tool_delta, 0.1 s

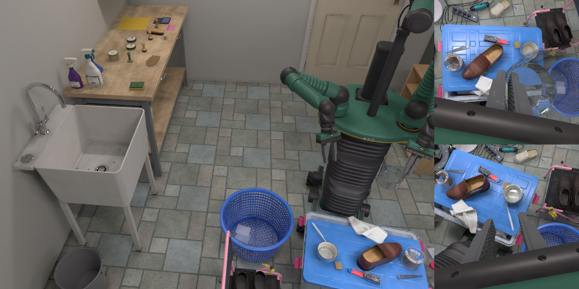R 541 1219 1147, 16 88 -44, -94 -1 -35, 38. L 874 1204 1046, -27 90 -34, -87 -8 49, 7. Base. Camera 2215, -1 70 72, 100 1 0

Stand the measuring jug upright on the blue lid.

R475499547500500500500 L493509552499499500493 B500500500
